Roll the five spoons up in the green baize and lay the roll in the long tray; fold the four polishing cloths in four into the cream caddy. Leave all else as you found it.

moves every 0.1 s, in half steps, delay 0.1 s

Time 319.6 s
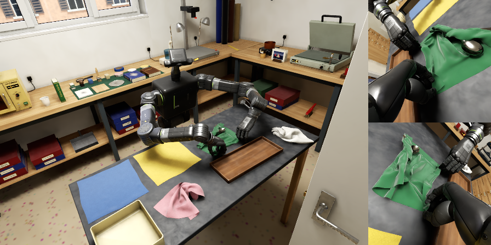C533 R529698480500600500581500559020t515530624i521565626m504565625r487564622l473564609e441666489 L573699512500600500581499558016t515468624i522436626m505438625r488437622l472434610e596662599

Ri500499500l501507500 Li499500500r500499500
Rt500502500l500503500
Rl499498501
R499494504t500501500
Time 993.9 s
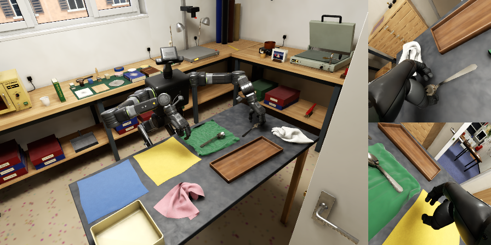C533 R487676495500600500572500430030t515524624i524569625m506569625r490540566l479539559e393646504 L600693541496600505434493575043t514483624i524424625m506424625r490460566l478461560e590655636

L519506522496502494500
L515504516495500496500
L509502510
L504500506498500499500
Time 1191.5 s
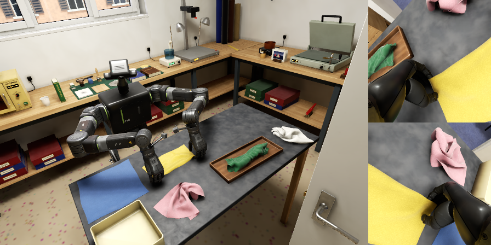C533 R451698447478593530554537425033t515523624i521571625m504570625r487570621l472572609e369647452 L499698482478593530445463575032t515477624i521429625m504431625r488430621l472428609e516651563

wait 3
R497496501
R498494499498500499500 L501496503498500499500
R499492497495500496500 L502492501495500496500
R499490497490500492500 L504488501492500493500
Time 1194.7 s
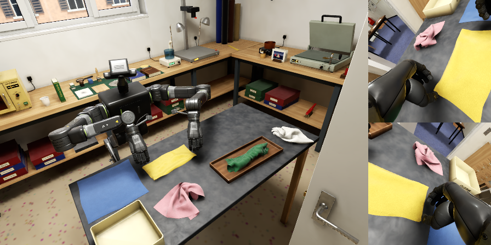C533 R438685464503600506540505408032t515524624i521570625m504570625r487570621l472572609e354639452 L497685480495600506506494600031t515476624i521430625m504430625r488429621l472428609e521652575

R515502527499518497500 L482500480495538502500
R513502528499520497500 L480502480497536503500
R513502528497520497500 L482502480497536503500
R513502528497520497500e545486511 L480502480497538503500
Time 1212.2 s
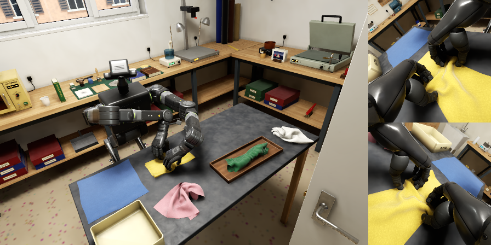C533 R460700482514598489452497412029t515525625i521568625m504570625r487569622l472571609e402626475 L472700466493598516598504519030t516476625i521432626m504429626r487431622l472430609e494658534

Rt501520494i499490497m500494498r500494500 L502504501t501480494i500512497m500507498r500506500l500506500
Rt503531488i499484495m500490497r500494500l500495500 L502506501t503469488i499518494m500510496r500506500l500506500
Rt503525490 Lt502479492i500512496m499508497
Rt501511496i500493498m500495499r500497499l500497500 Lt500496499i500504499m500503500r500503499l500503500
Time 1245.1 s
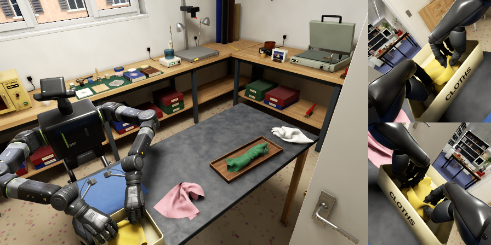C533 R417695371523597497586478454000t518542623i527556626m505556626r488551620l472551609e308643399 L434695384496597477482522596000t516457622i516443626m504445624r488453619l472448609e443649497

hold
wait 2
Rt501526487i493482492m499491495r500501500l500501500 Lt503477488i503521491m500506497r500498501l500499500
Rt499511495i494491496m499498498r500506501l499506500 L499498504t501491496i504511495m500500499r499492502l499493501
Rt497493500i496503498m499506499r500511502l500512500 Lt498508502i502497499m500493501r499487502l500489500
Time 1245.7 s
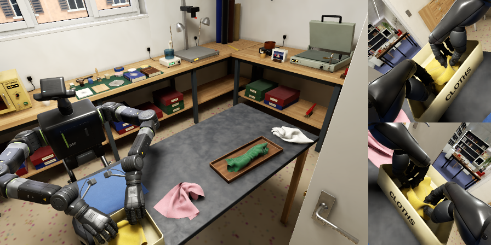C533 R417695371523597497586478454000t517542623i525557626m504556625r488551620l472551609e308643399 L434695384496597477482522596000t520457622i524443626m504445624r488452620l472448609e443649496

Rt498486502i498508499m500509500r500513502l500515500 Lt495514503i495492500m500490502r499484501l500487500
Rt498484502i498509499m500509500l502508500 Lt496517503i497491500m500490502r500490501
Rt499489502i498507501m500505501l501506500 Lt498511501i499493500m500495500r500494500l500494500
Rt500497500m500501500 Lt500504500i500498500
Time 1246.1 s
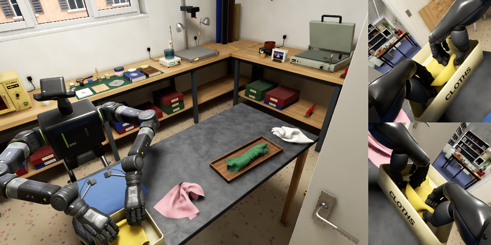C533 R417695371523597497586478454021t515529624i521564625m504565625r488564622l473565609e308643399 L434695384496597477482522596020t515470624i521436626m504435626r487436621l472434609e443649497

Ri500500501 Lr500499500
Lt500499500
Ri501499500 Lt500499500
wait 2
R499496504 L497496501
R499494502 L499492502
R499488502 L499488502
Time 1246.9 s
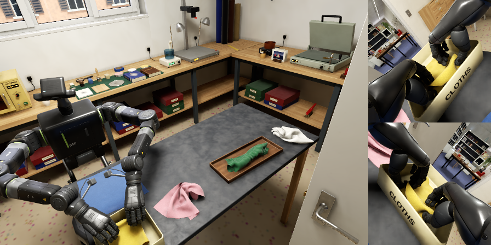C533 R417695371523597497586478454022t515528624i521565626m504565625r488565622l473567609e308643399 L434695384496597477482522596021t515471624i521435626m504435625r487435622l472433609e443649497

R497482501 L499482502
R497476501 L499476502
R498472499 L499472502
R498468499 L501468503
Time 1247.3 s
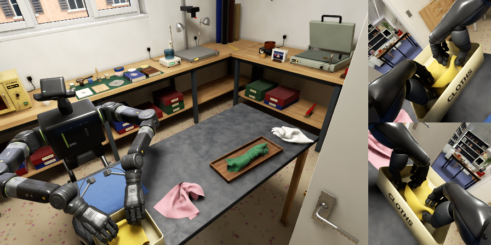C533 R417692371523597497586478454022t515528624i521565626m504565625r488565622l473567609e307642399 L434692384496597477482522596021t515471624i521435626m504435625r487435622l472433609e443648497

R496466500 L503466503
R494462500 L504462506
R492458499 L503458508
R489454500 L504454512
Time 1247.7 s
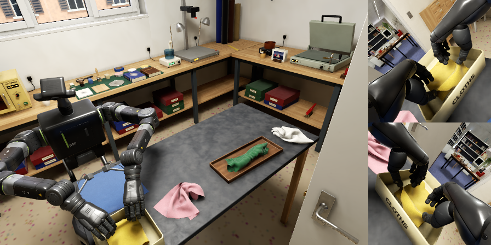C533 R416686370523597497586478454022t515528624i521565626m504565625r488565622l473567609e307640400 L435686384496597477482522596021t515471624i521435626m504435625r487435622l472433609e443646497

R484450503 L502452518m500501500
R480446507502500501500e486474503 L503446525502500501500e504472517
R474444514e482470504 L501444532e506470517
R471446515503500503500e480472503 L499444536503500503500e507474522
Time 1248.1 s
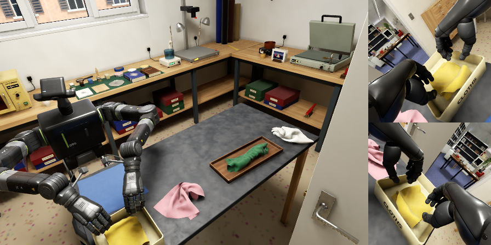C533 R414677370523597497586478454022t515528624i521565626m504565625r488565622l473567609e304636400 L436677387495597477482522596021t515471624i521435626m504435625r487435622l472433609e444641500

R471448515 L497448535e507476522
R477460515 L498460529503500503500
R481472510502500501500 L500472522
R489484507 L500484513
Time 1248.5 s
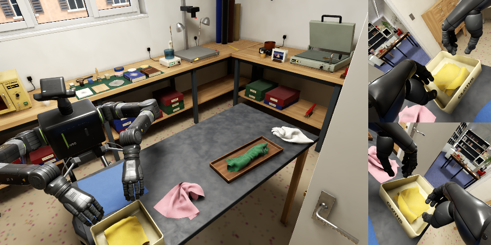C533 R408667373522597499586480453022t515528624i521565626m504565625r488565622l473567609e299630401 L436667394494598479482520596021t515471624i521435626m504436625r487435622l472433609e446636505

hold
hold
R499496502 L499496502
hold
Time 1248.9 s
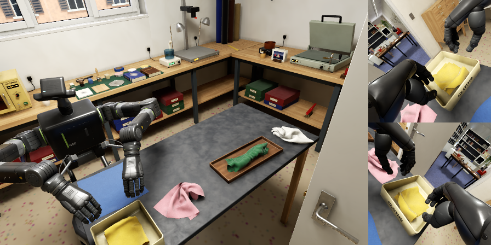C533 R407666374522598499586480453022t515528624i521565626m504565625r488565622l473567609e298630401 L436666395493598479482519596021t515471624i521435626m504436625r487435622l472433609e446635506

hold
hold
R503502499t500504500i500495500m500495500r500494500l500495500 L499502497t500495500i500506500m500504500r500505500l500506500
R508508497502500501500 L499508491502500501500
R515518493503500503500i500494500m500495500l500495500 L501518481i500506500m500504500r500505500l500506500
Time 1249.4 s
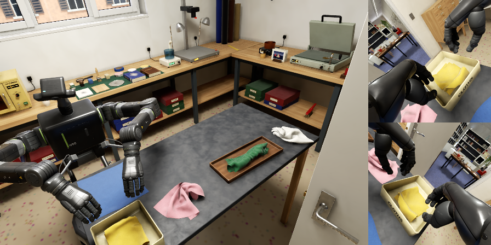C533 R408666373522598499586480453018t515530624i521563626m504563625r488562622l473565609e299631401 L436666394493598479482519596017t515469624i521437626m504437625r487437622l472435609e445636505

R522528487t500503500i500494500m500495500r500494500l500495500 L502528473504500501500t500496500i500506499m500504500r500505500l501506500
R529536481503500503500t500503500i500494500m500495500r500494500l500495500 L505536463503500503500t500496500i500506500m500504500r500505500l500506500
R532540478504500501500t500503500i500494500m500495500r500494500l500495500 L505540459503500503500t500496500i500505500m500504500r500505500l500506500
R534542479504500501500t500504500i500494499m500495500r500495499l500494500 L504542456503500503500t500496500i500505500m500504500r500505500l500505500
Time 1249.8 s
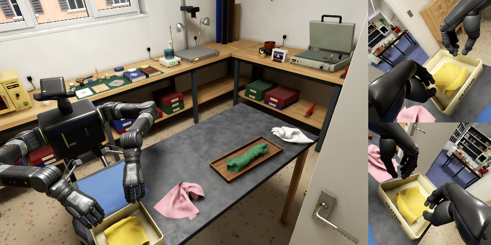C533 R412672370520598502587484453007t515534624i521556626m504557625r488555622l473559609e307635401 L437672388492598482482516597006t515464624i521445626m504442625r487443622l472443610e442640497

R533542480503500503500t500504500m500495500l500495500 L503542458504500501500t500496500i500504500m500504500r500505500
R530542483503500503500t500504500i500497500m500496500 L503542463504500501500t500496500m500504500
R522542487503500503500t500504500m500497500r500499500 L502542471503500503500t500495500m500504500
R514542490504500501500t500504500 L503542480503500503500t500495499i499504499m500501500
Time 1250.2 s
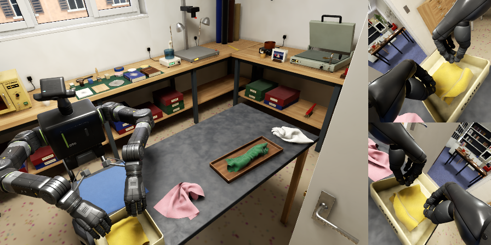C533 R419681366518598505587487453000t515538624i521551626m504551625r488551621l472553609e316642402 L438681380490598485482513597000t515460625i521448626m504447625r487449622l472447610e436645488

R508540495504500501500t500504500 L502542490504500501500t501484494i499510496m500504498
R504540500505500504500t500504499i499497499m500499500e521522508 L499538497504498501500t503474488i498516493m500507497
R499534504505500504500t501514495i499491497m500496498e518514504 L497534503505500504500t503480492i499512495m500505498
R495528509508500507500t501514494i499491496 L495528509508500507500t502491496i499507497m500502499
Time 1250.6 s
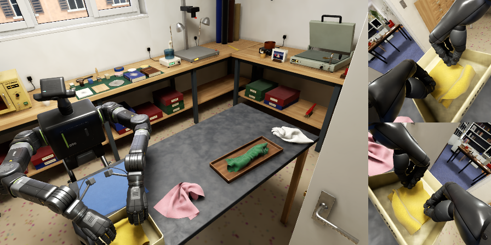C533 R420690365515598508587490452000t515541624i521551626m504550625r488551621l472553609e319646403 L438689377488599488481510598000t514455623i520449626m504450624r487449622l472447610e434650485

R491520514510500508500t501507498i499495498m500499499 L491522514512500509500t502500500i501503499m500499500
R489516517514500509500t501502500i499498499 L487514517514500509500t501500499i500502499
R487512518515500512500i499497499 L487510518515500512500t501499499
R486510520518500513500t501502499 L484508520517500513500
